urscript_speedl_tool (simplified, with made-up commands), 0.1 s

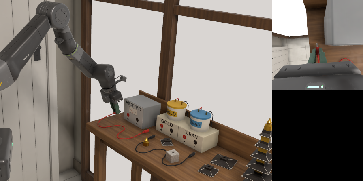R -64 664 1567, 26 94 23, 66 0 -75, 11. Camera 702, 2 33 94, 100 -5 0

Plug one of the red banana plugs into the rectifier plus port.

speedl(in_tool([-0.072, 0.103, -0.160, -0.03, 0.02, 0.09]), a=5)
rq_move(255)
